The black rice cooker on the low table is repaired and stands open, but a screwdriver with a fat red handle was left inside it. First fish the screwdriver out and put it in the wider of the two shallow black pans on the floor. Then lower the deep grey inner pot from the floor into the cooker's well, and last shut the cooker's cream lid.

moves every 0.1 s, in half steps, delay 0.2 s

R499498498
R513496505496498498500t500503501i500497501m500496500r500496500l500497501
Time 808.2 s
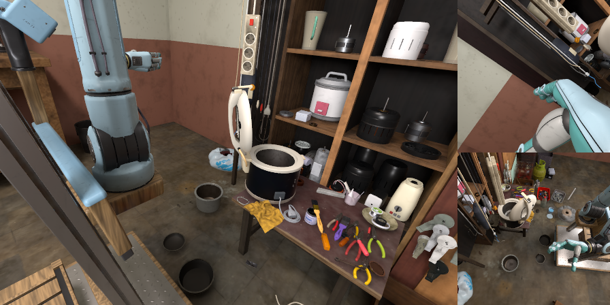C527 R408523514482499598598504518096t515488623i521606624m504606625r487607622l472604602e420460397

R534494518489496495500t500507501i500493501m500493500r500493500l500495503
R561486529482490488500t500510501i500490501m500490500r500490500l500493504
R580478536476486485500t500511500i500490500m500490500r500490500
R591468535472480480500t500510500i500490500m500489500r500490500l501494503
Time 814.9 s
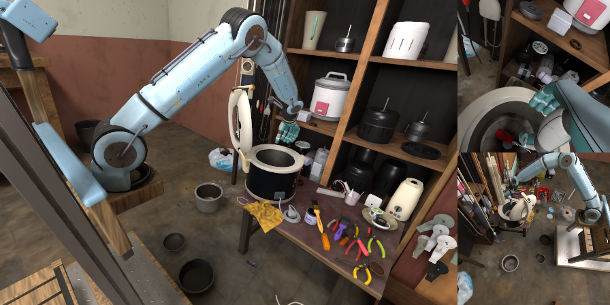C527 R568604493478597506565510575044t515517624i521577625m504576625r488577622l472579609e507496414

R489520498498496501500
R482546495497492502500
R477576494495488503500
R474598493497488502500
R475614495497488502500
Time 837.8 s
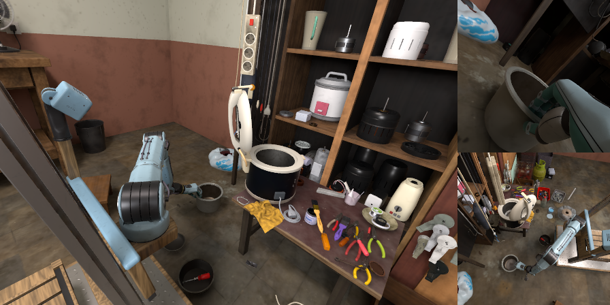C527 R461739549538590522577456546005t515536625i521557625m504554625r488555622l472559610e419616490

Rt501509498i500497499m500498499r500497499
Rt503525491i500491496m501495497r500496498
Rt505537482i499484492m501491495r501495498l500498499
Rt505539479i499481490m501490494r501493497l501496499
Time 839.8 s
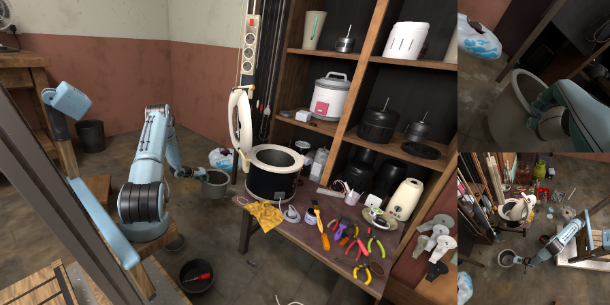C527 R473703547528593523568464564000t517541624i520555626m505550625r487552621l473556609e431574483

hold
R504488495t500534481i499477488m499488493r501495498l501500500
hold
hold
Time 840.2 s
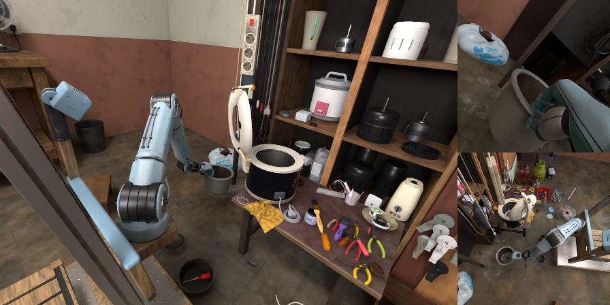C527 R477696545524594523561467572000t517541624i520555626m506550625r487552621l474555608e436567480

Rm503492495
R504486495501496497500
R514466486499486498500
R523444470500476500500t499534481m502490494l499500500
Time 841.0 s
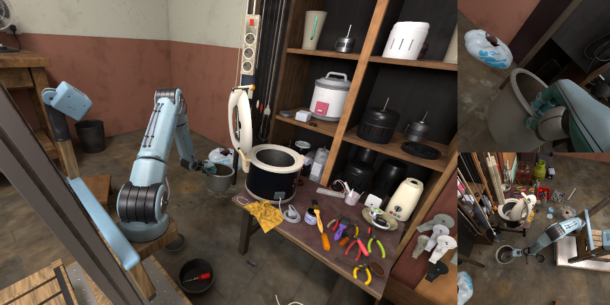C527 R481687540521594525550467580000t517541624i522555626m505551625r488552622l474557609e447556472

R519416396506446501500
R511420387507444503500m503491495l500499500
R505424378508442504500
R502428371509442506500
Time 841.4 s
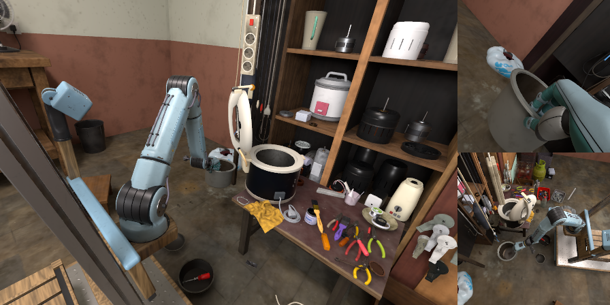C527 R485675527513594531529467590000t517541624i522555625m501550625r488552622l474557609e460545461

R499430363510444508500t497533481m503490494l500498499
R496434355510444508500
R494436352511446509500
R495438346509448510500t496533482m499488493l501500500
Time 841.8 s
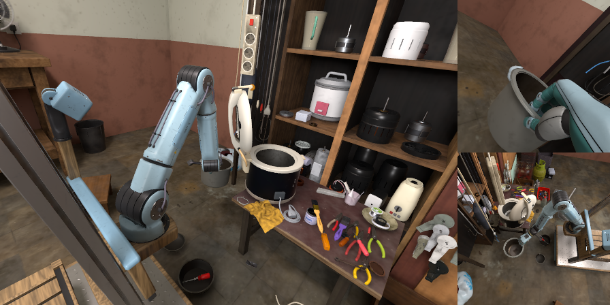C527 R485663507500593537500463593000t517541624i522555626m504551625r488552622l474556609e474534443

R495438346509450510500
R499440344508454509500
R501442345508458509500
R506442344506466508500
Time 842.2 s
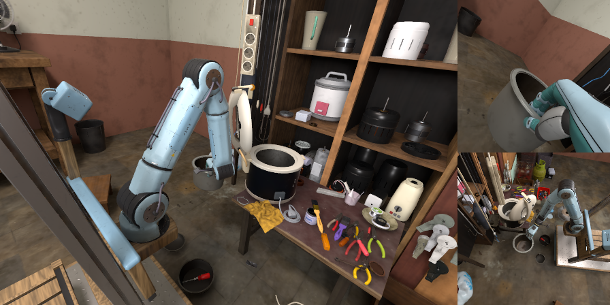C527 R484652480483590540472457586000t517541624i522555625m506550625r488552622l475557609e481526422

R511442345504472507500
R520440347503480505500
R529440350502486503500
R541436354500496500500
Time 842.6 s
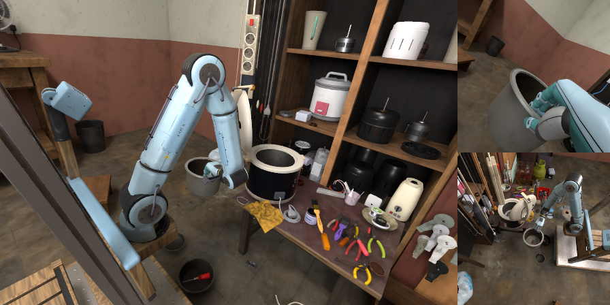C527 R485642455472588539458453578000t517541624i522555625m506550625r488552622l475557609e481521408

R551434357498506497500
R563430364498518494500
R574428373497528492500
R584424385498536489500
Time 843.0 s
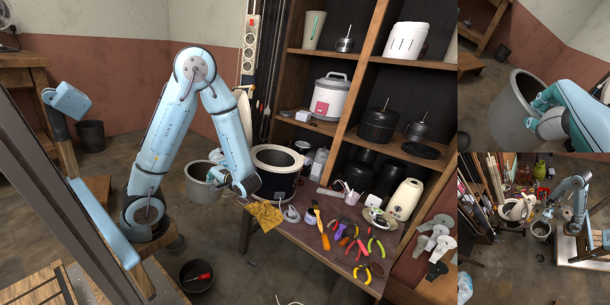C527 R492632431472588538457453577000t517541624i522555625m506550625r488552622l475557609e475517395

R594420396497542488500
R603414409497546488500
R610410423498548489500
R614406440501548490500
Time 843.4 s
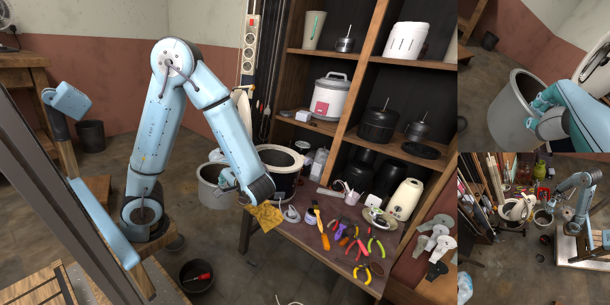C527 R506620413486590541471457585000t517541624i522555625m506550625r488552622l475557609e466513387

R617400455503546491500t495533482r501494497
R618396478506542491500
R619394502507538493500
R612398533511534495500
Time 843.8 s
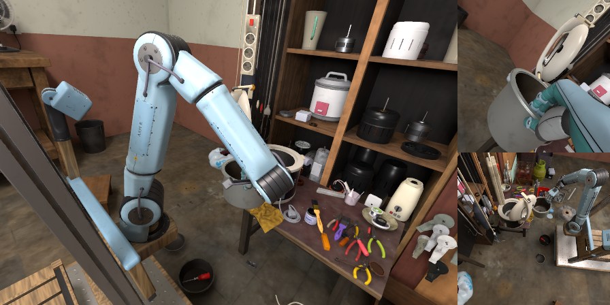C527 R526605403501591542492458591000t517541624i522555625m506550625r488552622l475557609e461512385

R601408567512528497500
R585422602511522498500
R567440628508516497500
R548458646506512498500
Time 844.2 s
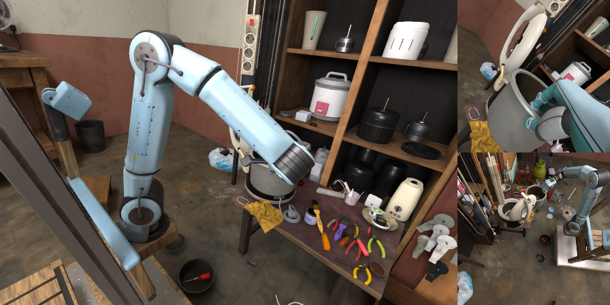C527 R544590409511589545508455589000t517541624i522555625m506550625r488552622l475557609e460512386

R531474657504510499500
R519486661503508501500
R508496659501506502500
R502504646498504501500
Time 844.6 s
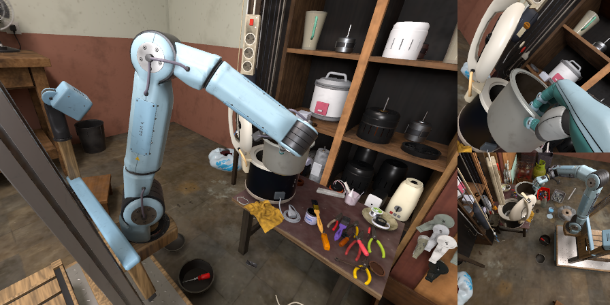C527 R553584432514588545514453587000t517541624i522555625m506550625r488552622l475557609e459512389

R496506626498502501500
R495506607t494532483i497476488
R494508591498500501500
R495506571
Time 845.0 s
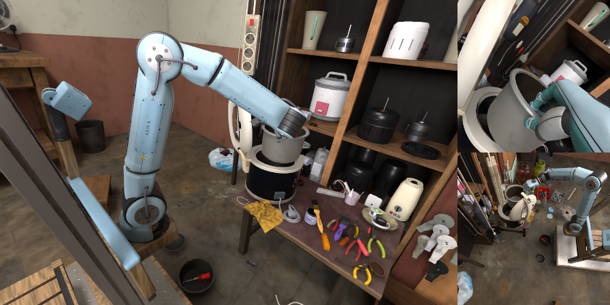C527 R554584452514589544517454587000t517541624i522555625m506550625r488552622l475557609e460512393

R495502542
R496498519
hold
hold
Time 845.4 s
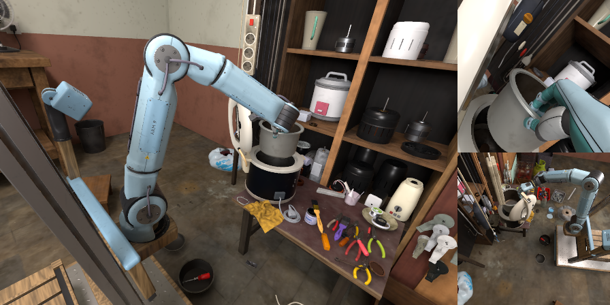C527 R553586465513590543517456588000t517540624i522555625m506550625r488552622l475557609e461513396

hold
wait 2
R502508499
R504520499
R506532501503500501500
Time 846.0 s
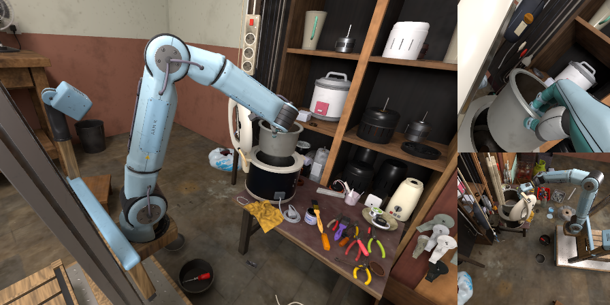C527 R553586466513589543517455588000t517540624i522555625m506550625r488552622l475557609e462513396

R504536499
R502538499
R500542500
R500548500
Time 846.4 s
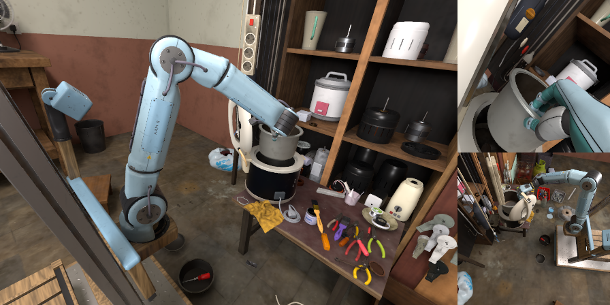C527 R554591466513589543517455588000t517540624i522555625m506550625r488552622l475557609e465514398

R500556500500500500500
R500568500
R498574501497500499500
R498574501496500501500
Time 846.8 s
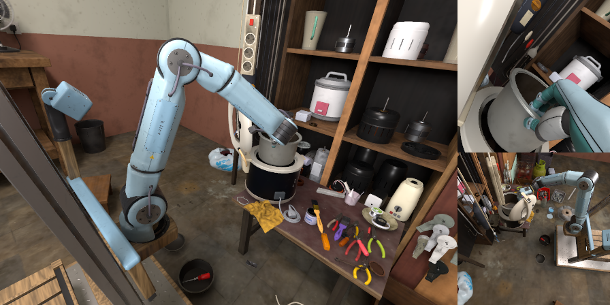C527 R554600466512589543518455588000t517540624i522555625m506550625r488552622l475557609e470516401

R498570501491500501500
R499558503491500501500
R498544504491500501500
R498526504
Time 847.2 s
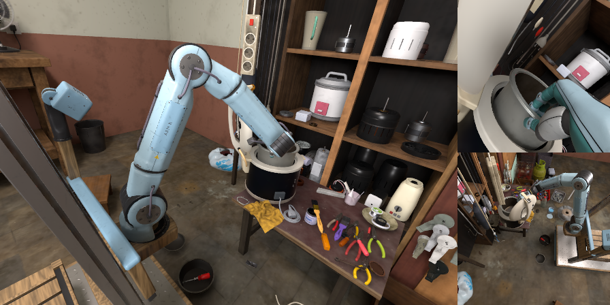C527 R554613466512591540518459589000t517540624i522555625m506550625r488552622l475557609e475518404

R498510501
hold
hold
hold
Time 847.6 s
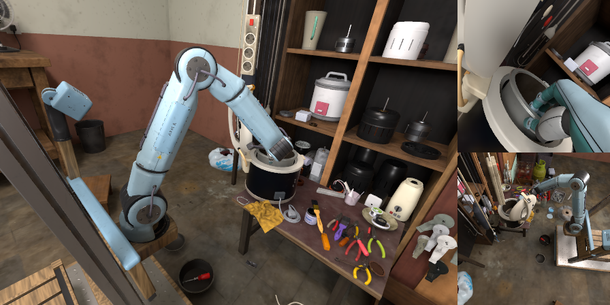C527 R554618467511592537518462591000t517540624i522555625m506550625r488552622l475557609e477519406

hold
hold
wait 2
R497494499t496517493i498487494m499493496r501497499
R497492499t500501500i500499500m500499500r500499500
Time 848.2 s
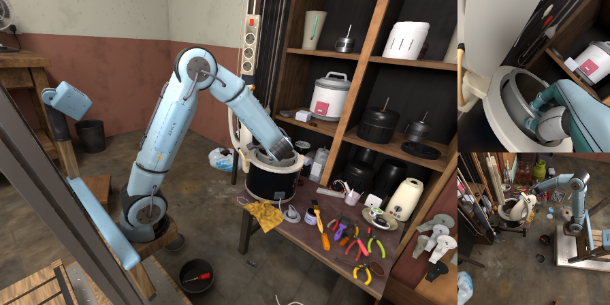C527 R554618467511592537518462591000t517540624i522555625m506550625r488552622l475557609e477519406

Rt500499500i501500500m500501500r500501500l500501500
R497492499i501500500
Rt499500499i500500499m500501499r500501499l500502500
R499494498t499500499i500500499r500501499l500502500
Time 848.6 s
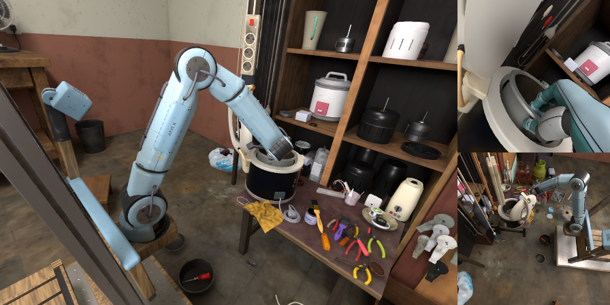C527 R554617467511592537518462591002t518538625i522557626m506552626r488554622l475557609e476519405

Rt499497499i500504499m501505499r500505500l500505500
Rt498494500i499506499m500510500r500506499l499507500
Rt498493500i499506499m499511500r500508500l498505500
Ri499503500m498506500r500504500
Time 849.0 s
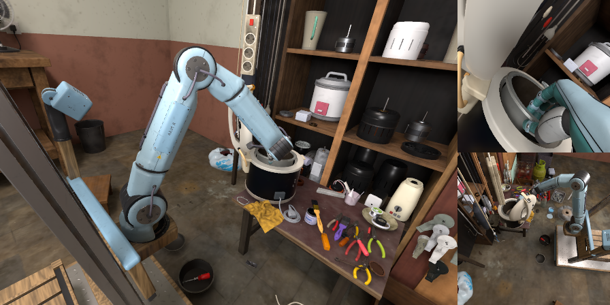C527 R554617467511592537518461590008t517535624i522560625m507556625r488558622l475561609e476519405

Rt498499500i500499501m498501501
Rt499501501m499498501l499500501
Rt500502500
R499496498t501497500i500505500m500505500r500506500l499506500
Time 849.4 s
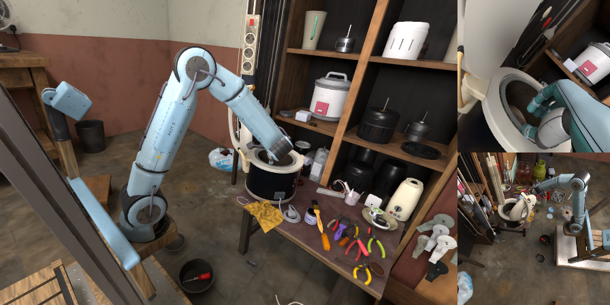C527 R554617467511592537518461590019t514529624i521563625m504563625r488563622l473565609e476519405

R499494498t501492500i500509500m500509500r500509500l500509500
R498490497t500489500i500511500m500512500r500511500l500511500
R498488497t500489500i500511500m500511500r500511500l500511500
R497486495t500487500i500510500m500511500r500510500l500510500
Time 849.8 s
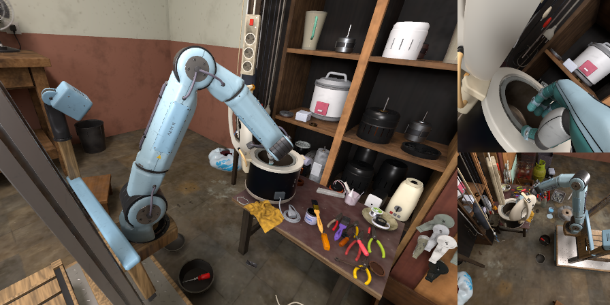C527 R554616467511592537518461590032t515524624i521571626m504571626r488571622l473574609e476518405

R499482496i500507500r500507500
R499470496t500496500
R499454498
R501432497499500496500
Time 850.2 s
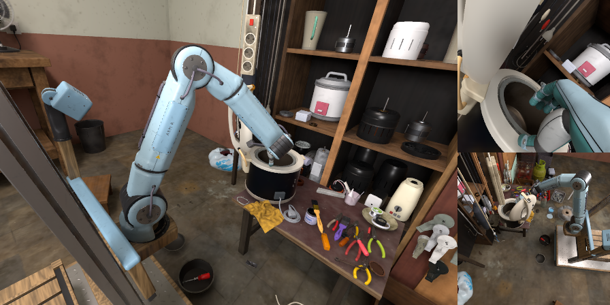C527 R554614466511592537518461590054t515512624i521581626m504581626r488581622l473583609e474518404

R506410494500502486500
R508394490499504474500
R511384488500504461500
R511380488500506454500
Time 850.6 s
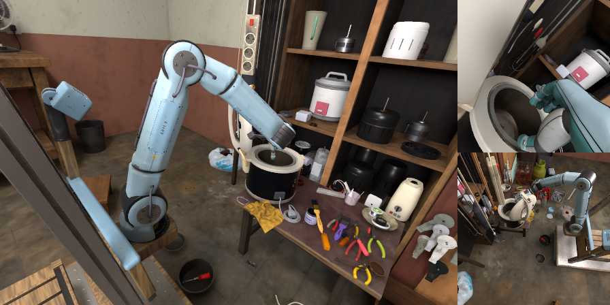C527 R555601465517591537516460590054t515512624i521581626m504582626r488582622l473584609e467515400

R510380491500506450500
R507380496498506451500
R503380501497506449500
R496378508497506449500
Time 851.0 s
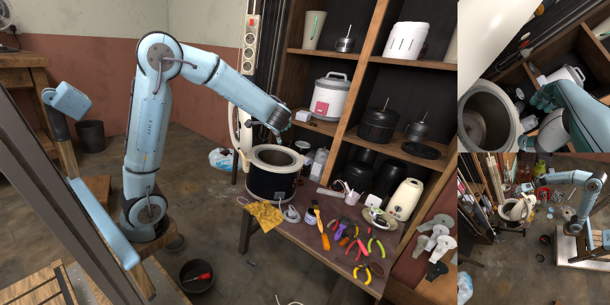C527 R558582464542583536508457590054t515512624i521581626m504582626r488582622l473584609e454511392

R488376515495506450500
R482374524493506450500
R474376532491506451500
R467382541488508450500
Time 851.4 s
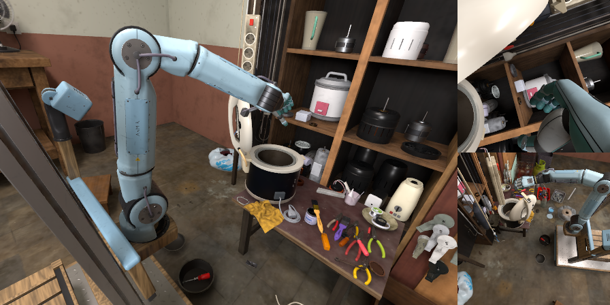C527 R558561466565569532499459591054t515512624i521581626m504582626r488582622l473584609e444510386

R464394546486512454500
R456408553481518457500
R449426554480526463500
R432440553479530468500
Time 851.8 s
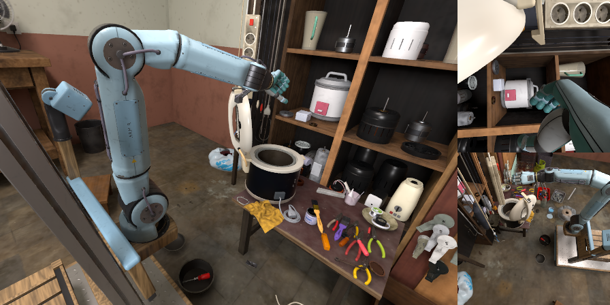C527 R555545472581553524494466594054t515512624i521581626m504582626r488582622l473584609e438510382

R411452550477534472500
R388460544475536478500
R370466540475534481500
R360474532477532484500
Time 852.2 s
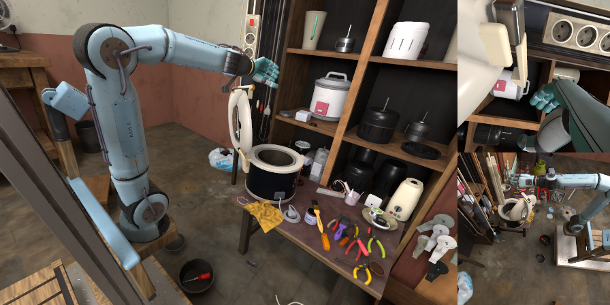C527 R541534481592538500508480598054t515512624i521581626m504582626r488582622l473584609e432511379

R354482526478528486500
R353498522479524487500
R354516516481520489500
R364540510482516491500
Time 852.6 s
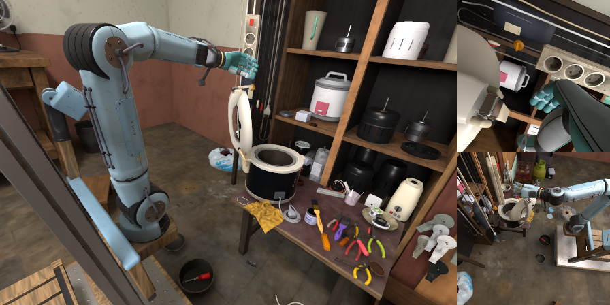C527 R521531485594530483521490597054t515512624i521581626m504582626r488582622l473584609e431511379

R377568501483510492500
R399596493486506493500
R423616487488500493500
R447630483491494494500
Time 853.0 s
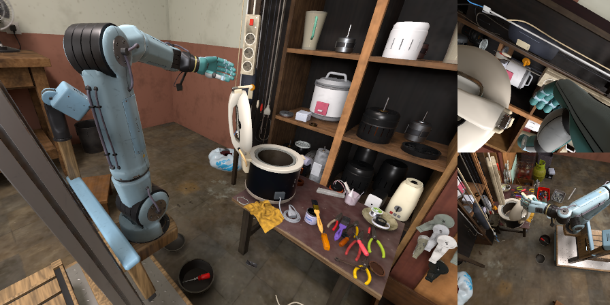C527 R499538486594522472528499596054t515512624i521581626m504582626r488582622l473584609e430511380

R464636479494490494500
R480634477494490494500
R490624478495490496500
R499606481496490498500
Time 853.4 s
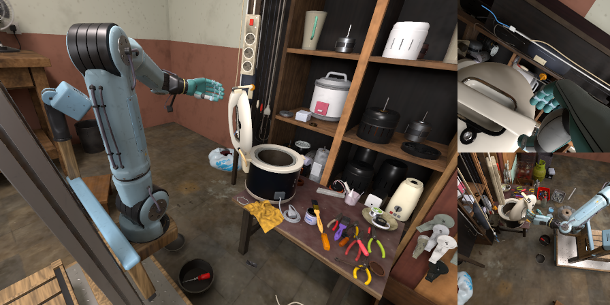C527 R490559484595517475525502597054t515512624i521581626m504582626r488582622l473584609e430511381

R506584484
R509556489500494500500
R507530493
hold
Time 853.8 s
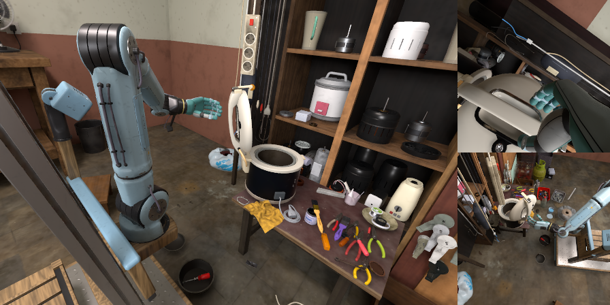C527 R491577481597515479520504598054t515512624i521581626m504582626r488582622l473584609e433510386

hold
hold
hold
R517496500
R536494500
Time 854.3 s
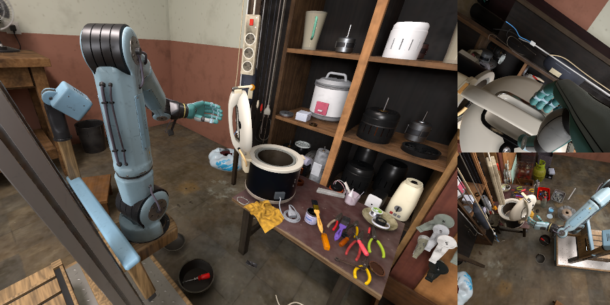C527 R491579480597515480519504598054t515512624i521581626m504582626r488582622l473584609e434510387

R552492501
R556490501499502498500
R550492503
R542492501
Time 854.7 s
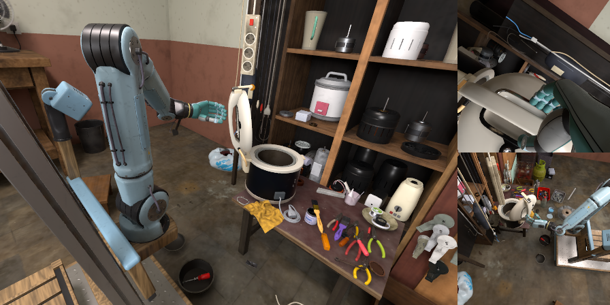C527 R498578481597515480520504598054t515512624i521581626m504582626r488582622l473584609e434510387

R527494501
hold
hold
hold
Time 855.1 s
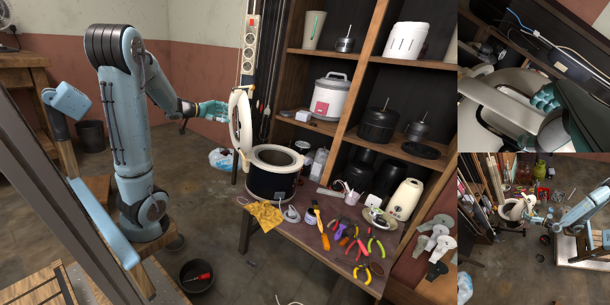C527 R504578481597515479520504598054t515512624i521581626m504582626r488582622l473584609e435510388

hold
Rt500505500i500497500m500496500r500497500l500498500
Rt500506500i500495500m500494500r500495500l500496500
Rt500506500i500495500r500495500
Rt500504500i500494500m500494500r500495500l500497500
Rt500504500i500494500m500494500r500495500l500496500
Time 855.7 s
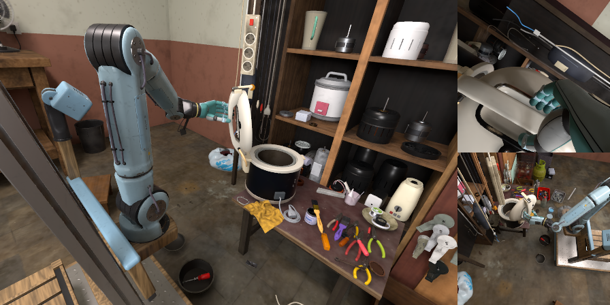C527 R504578481597514479520504598048t515516624i521578626m504578626r488579622l473581609e435510388

Rt500504500i500494500m500494500r500495500
Rt500504500i500494500m500494500r500495500l500496500
Rt500499500i500496500m500494500r500495500l500496500
Rt500501499i500498499m500499499r500495500l500496500
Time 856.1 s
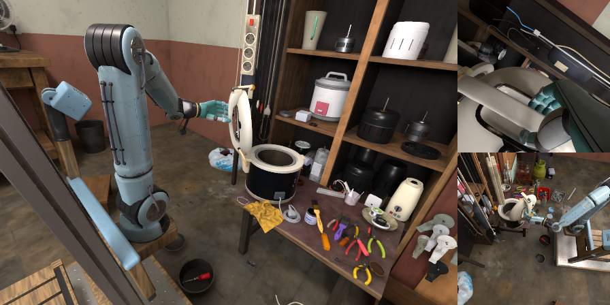C527 R504578481597514479520504598036t515520625i521571626m504571626r488573622l473577609e435510388

Rt501516497i499491498m500496498r500493500l500494500
Rt503532490i499483495m500492496l500492500
Rt504541484i499477493m500489496r500494498
R503494498501500504500m500489496r500492497
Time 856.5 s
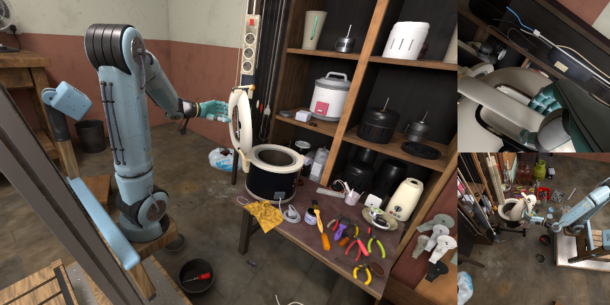C527 R504578481597514479520504598032t515522624i521569626m504568625r488567622l473570609e436510388

R514488500501500512500i499477492m500488496l500498500
R530480502499500520500r501493498l500497499
R546474503498500530500i500477492
R560472503499500537500t504540484
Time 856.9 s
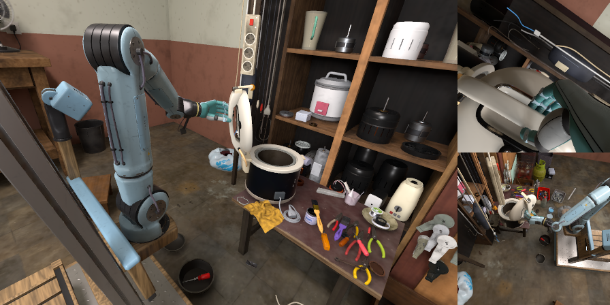C527 R505577481596517479520505598030t515523624i520569625m504568625r487567622l473566610e435510387

R570472504497500543500
R577474503500500546500
R583478502499500549500
R586484502499500549500
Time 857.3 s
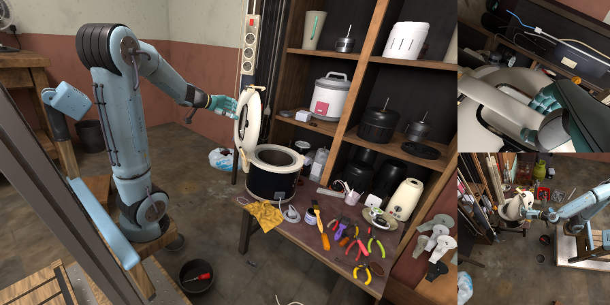C527 R513574482591535478519511598030t515523624i521569625m503567625r488567622l473565609e434510384

R589490503499500549500
R589496503499500549500
R587502504499500549500
R587510504499500549500
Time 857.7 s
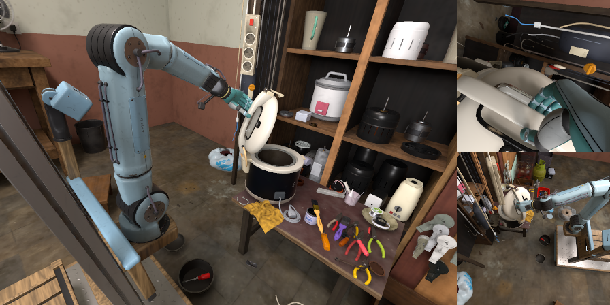C527 R528572483576561477515518597030t515523624i521569625m503567625r488567622l473565609e441510389

R585516505499500549500
R583522505499498549500
R580528504497498550500
R579534502497500550500
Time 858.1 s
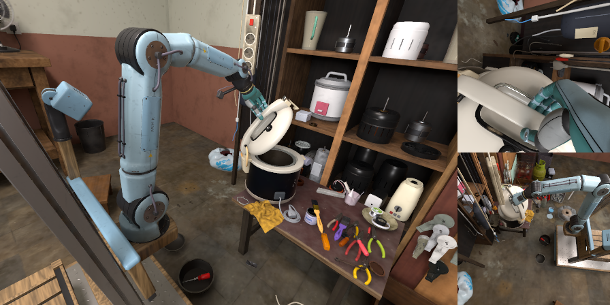C527 R540574484559577476510523597030t515523624i521569625m504568625r488567622l473566609e450511397

R576538502497500550500
R572544502497500550500
R569550502499500549500
R563552501498502547500
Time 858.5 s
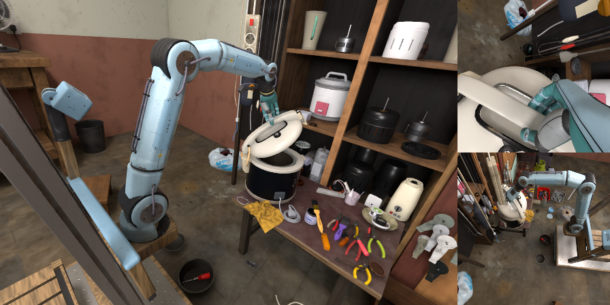C527 R553581485532591474501527596030t515523624i521569625m504568626r488567622l473566609e471518410

R555552499499502544500e609568547
R548550499498502540500e597566541
R538544499497502536500
R531540499498502530500
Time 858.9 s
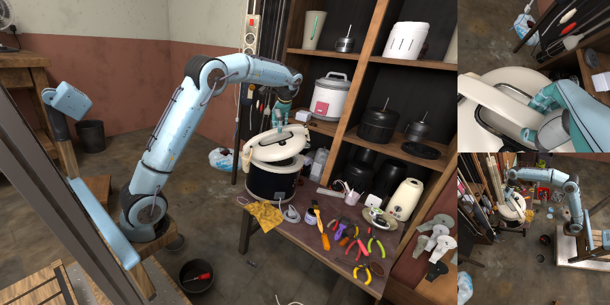C527 R562589486509596473495527596030t515523624i521569625m504568626r488568622l473566609e486526416

R525534498500502524500
R519528497499502520500r500491497l500498500
R517524496498502518500
R514522495498502516500
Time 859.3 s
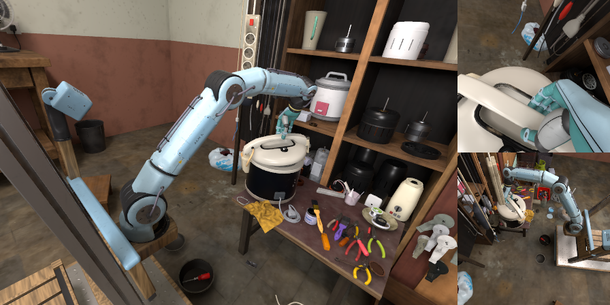C527 R567597486490595472489527596030t515523624i521569625m504568626r488568622l473566609e501537422

R514522495498502516500
R512520497499502513500
R512522497497502514500
R511522495497502514500
